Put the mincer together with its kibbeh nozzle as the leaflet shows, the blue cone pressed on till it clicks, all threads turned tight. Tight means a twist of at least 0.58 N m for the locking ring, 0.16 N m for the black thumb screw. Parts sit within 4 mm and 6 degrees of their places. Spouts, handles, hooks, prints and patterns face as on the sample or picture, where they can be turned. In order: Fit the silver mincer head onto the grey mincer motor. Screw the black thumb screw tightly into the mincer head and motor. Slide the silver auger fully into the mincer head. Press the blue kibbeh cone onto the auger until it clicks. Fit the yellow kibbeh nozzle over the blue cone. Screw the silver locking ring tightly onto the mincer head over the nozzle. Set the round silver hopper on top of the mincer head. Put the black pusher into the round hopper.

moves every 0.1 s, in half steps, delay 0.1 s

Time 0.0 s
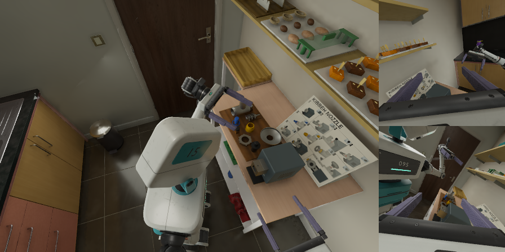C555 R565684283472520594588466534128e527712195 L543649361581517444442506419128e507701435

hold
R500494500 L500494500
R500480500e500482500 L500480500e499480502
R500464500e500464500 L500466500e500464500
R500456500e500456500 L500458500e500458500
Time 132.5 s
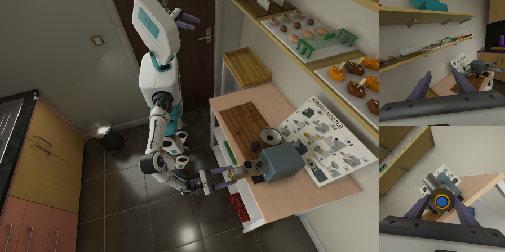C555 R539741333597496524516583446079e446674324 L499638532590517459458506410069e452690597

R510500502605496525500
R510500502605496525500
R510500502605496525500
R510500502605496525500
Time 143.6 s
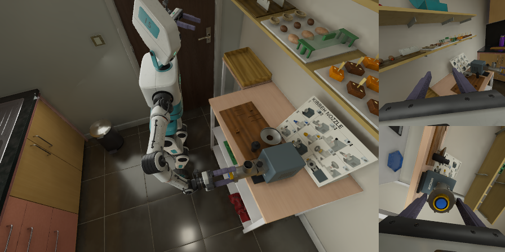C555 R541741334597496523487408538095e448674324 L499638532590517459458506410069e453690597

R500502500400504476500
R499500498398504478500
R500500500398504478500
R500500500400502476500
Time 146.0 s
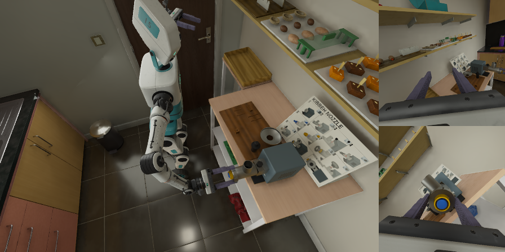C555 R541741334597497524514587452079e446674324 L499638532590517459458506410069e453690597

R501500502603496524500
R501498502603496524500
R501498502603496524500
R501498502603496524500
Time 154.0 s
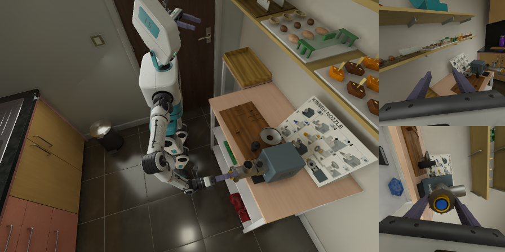C555 R542741334597497523505406466080e448674324 L499638532590517459458506410069e453690597

hold
hold
R498500501508500501521
hold
hold
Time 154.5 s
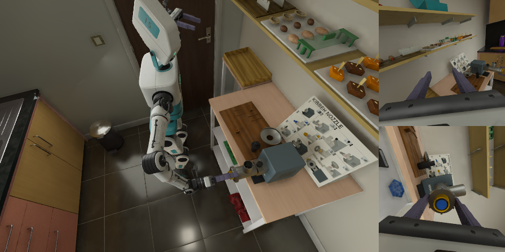C555 R542741334597497523505406465080e448673324 L499638532590517459458506410069e453690597

hold
hold
R502500499
hold
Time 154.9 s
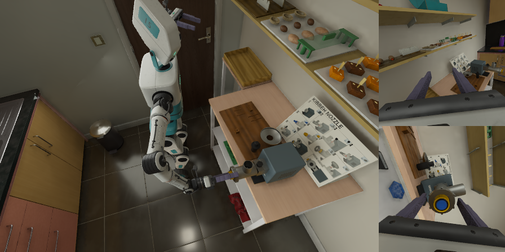C555 R542741334597497523506408462101e448674324 L499638532590517459458506410069e453690597

hold
hold
R480500496
R459500493500498500500
R446496502496492498500
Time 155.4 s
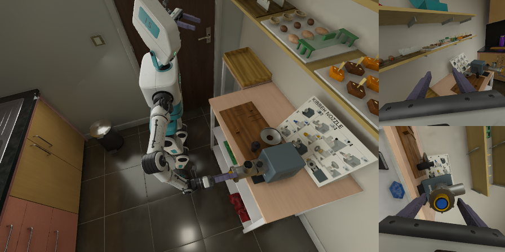C555 R539741334597497523506408462101e448673324 L499638532590517459458506410069e453690597

R445490516490486498500
R458482537486478496500e476482503
R474476555483472496500e474480504
R482472564483470496500
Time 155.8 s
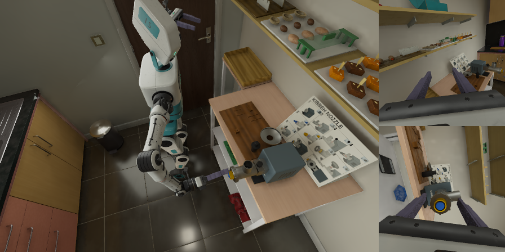C555 R529738339593497535508405471101e444669325 L499638532590517459458506410069e453690597

R483474563480468496460
R485476561479468494460
R485478559480468496460
R488478556482468495500
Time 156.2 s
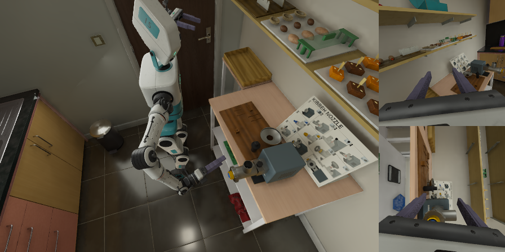C555 R525732354581502559510401489101e439663326 L499638532590517459458506410069e453690597

R489480552481468493500
R491482550481470493460
R492484549479470492460
R495484546479470492462
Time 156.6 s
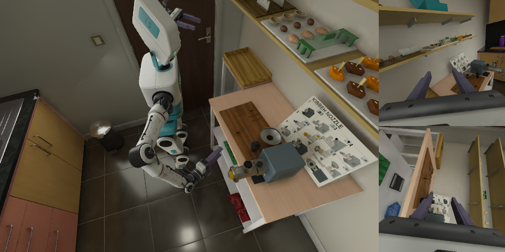C555 R523728364568507573506400504061e439660327 L499638532590517459458506410069e453690597

R497486542479470492500
R499488541479470492500
R500490540479470492500
R502492538479472492500
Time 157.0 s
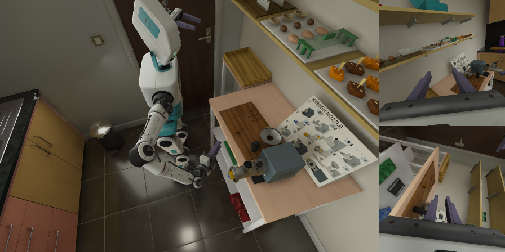C555 R523725375548518586495403523023e440658327 L499638532590517459458506410069e453690597

R505492536479472492500
R506492534479472492500
R509496532478472490500
R511498530478472490500
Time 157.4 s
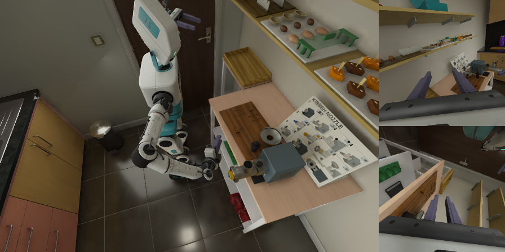C555 R524724382532528590484408535023e442659327 L499638532590517459458506410069e453690597

R514498528478472490500
R515500527478472490500
R517502525478474490500
R521504524477474489500
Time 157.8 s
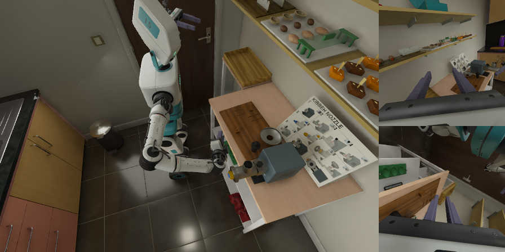C555 R527724388515542589468416545023e447663325 L499638532590517459458506410069e453690597

R523504523477474489500
R526506520477474489500
R530508519477474489500
R534510518477474489500
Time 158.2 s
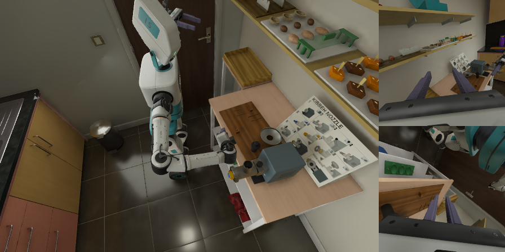C555 R532725393502557582452428551023e456674324 L499638532590517459458506410069e453690597

R536512517477474489500
R539514517475476487500e575554525
R542514514474476488500
R546516513474476488500
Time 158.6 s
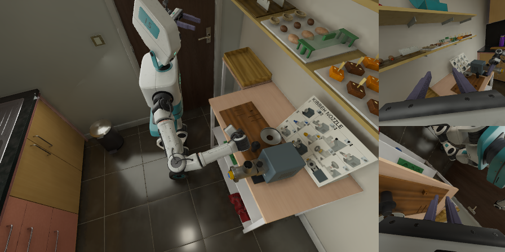C555 R541727397492573568434445551023e476691330 L499638532590517459458506410069e452690598

R549520513473476487500
R550520512473478487500
R555520511474478485500
R560524511473478487500
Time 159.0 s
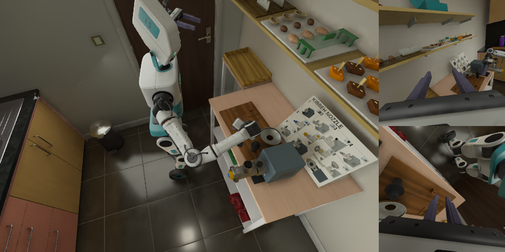C555 R551731399489584553423459549023e489695338 L499638532590517459458506410069e452690598

R565526510473480487500
R569526509473480487500
R573528508470480487500
R579532508470482487500
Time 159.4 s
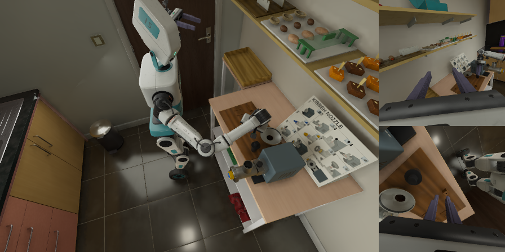C555 R568738401490595529411479540023e508694354 L499638532590517459458506410069e452690598

R583534507470484487500
R582534506471486485500
R578532507473486487500
R559526504479490492500
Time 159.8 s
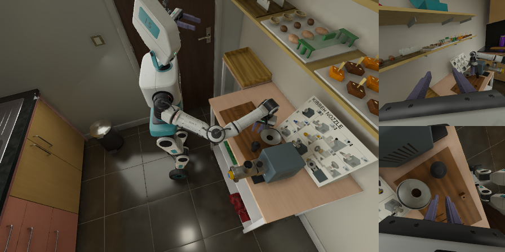C555 R585745403497600507405495532023e519690371 L499638532590517459458506410069e452690598

R540516503488494492500
R521510500493498495500
R510506499497500497500
hold
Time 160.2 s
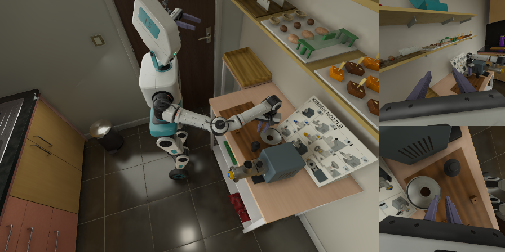C555 R591747403500600500405499530023e521688377 L499638532590517459458506410069e452690598

hold
hold
hold
hold
R502518499
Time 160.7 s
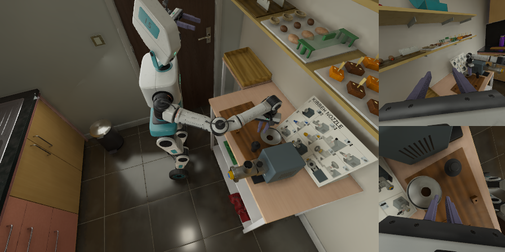C555 R591747403500600500405500530023e521689377 L499638532590517459458506410069e452690598

R502534499
R501540502
R501532502
R500518500
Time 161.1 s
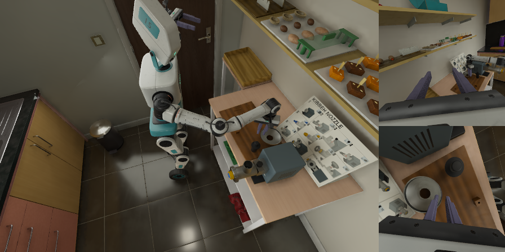C555 R591754403500600500405500530023e521692377 L499638532590517459458506410069e452690598

hold
R500500500
R500500500500500500477
hold
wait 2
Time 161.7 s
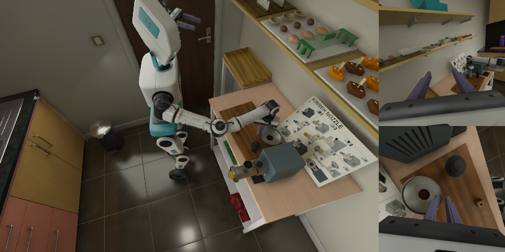C555 R591755403500600500405500530023e521692377 L499638532590517459458506410069e452690598

hold
hold
hold
hold
R500484500
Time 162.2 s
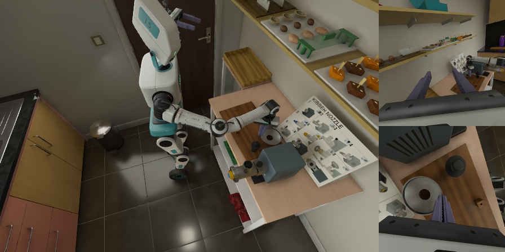C555 R591755403500600500405500530002e521692377 L499638532590517459458506410069e452690598

R500462500
R496446498
R490438495498500501500
R481432487496502501500
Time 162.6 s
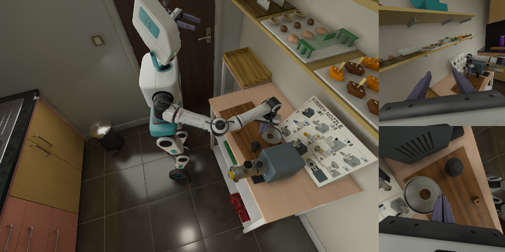C555 R591748403500600500405500530002e521689376 L499638532590517459458506410069e452690598

R469432482496504501500
R455430473496506501500
R446426465494506502500e478466447
R443424462494506502500e473444444 Le500500500
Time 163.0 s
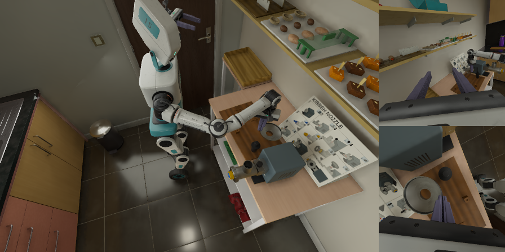C555 R583731398499600497406500533002e518682366 L499638532590517459458506410069e453690597

R446422460494508502500e471432448
R451422456494508500500e465432451
R454424453495508497500e458432452
R455428446497510497500e449438451
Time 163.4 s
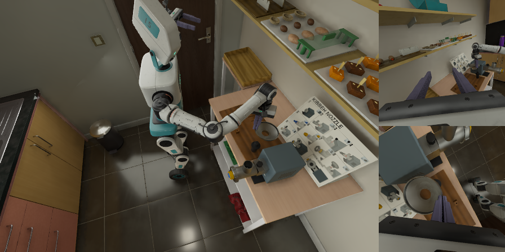C555 R573716390499600493407502537002e512671358 L499638532590517459458506410069e453690597

R456434438499512496500e444444451
R454446429502512496500e437454449
R453458425505512496500e431466449
R450470422505514496500e431488449
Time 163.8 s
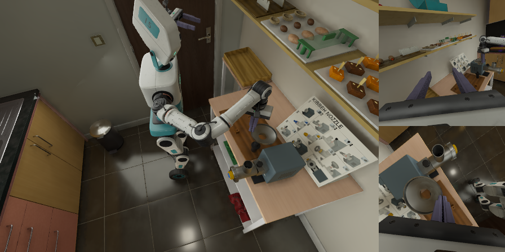C555 R563702377502600492411505545002e500659346 L499638532590517459458506410069e453690597

R449478420506514498500
R447486418507512499500
R446492420507512499500
R450498427507512499500
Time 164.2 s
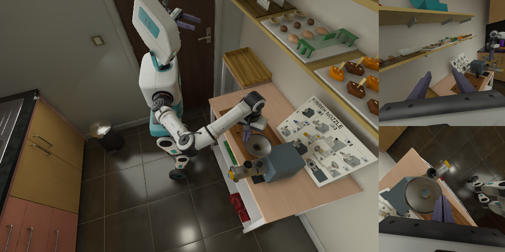C555 R550697357504600498417504555002e481661333 L499638532590517459458506410069e453690597

R456506438506510500500
R474516461503506500500
R492522485
R502518499498500501500
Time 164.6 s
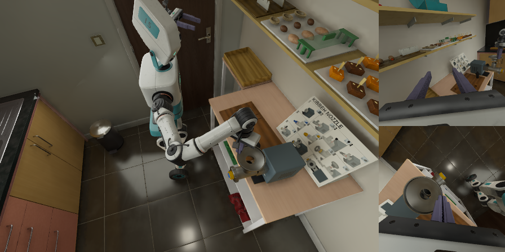C555 R542700346504600502420502560002e474666329 L499638532590517459458506410069e453690597

R501508502
hold
R500500500
hold
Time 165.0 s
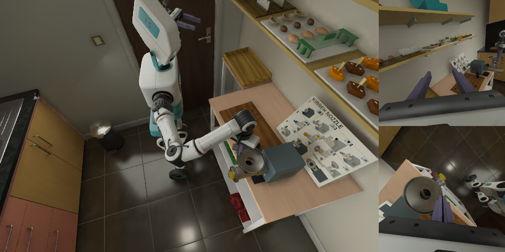C555 R542701346503600501420502560002e474666329 L499638532590517459458506410069e453690597

R500500500
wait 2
R498508501497500497500
R498516501495500494500
R498520501495502491500
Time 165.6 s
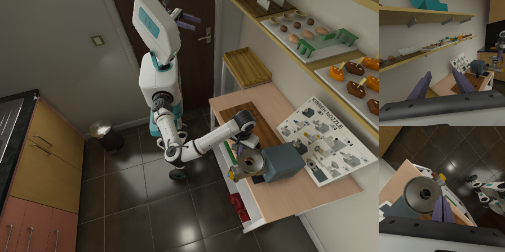C555 R542703346504600500420504560002e473667329 L499638532590517459458506410069e453690597

R500518503495500491500
R501518502
R500518500499500498500
R500520500
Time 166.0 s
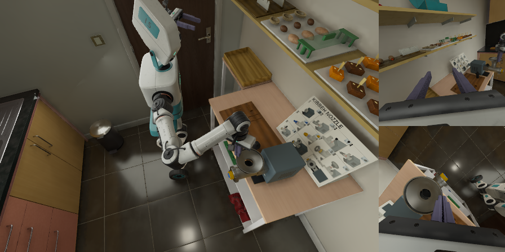C555 R542707346509600497420509560002e470669327 L499638532590517459458506410069e453690597

R500520500
R500520500499500498500
R501520502
R500512500
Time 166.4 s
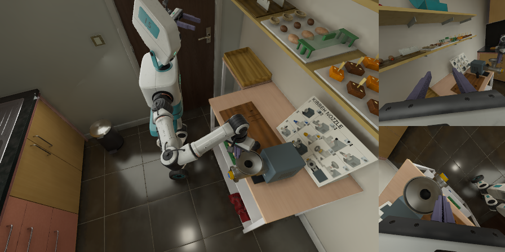C555 R542712346510599496421510560002e469671327 L499638532590517459458506410069e453690597

hold
hold
R500500500500500500511
hold
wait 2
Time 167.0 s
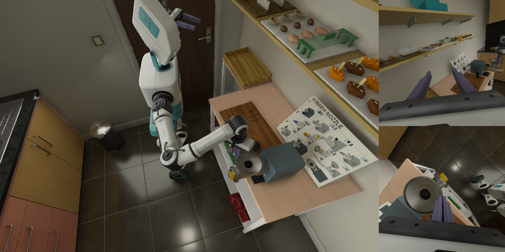C555 R542713346510599496421510560002e468671327 L499638532590517459458506410069e453690597

hold
hold
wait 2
R500488500
R498474501
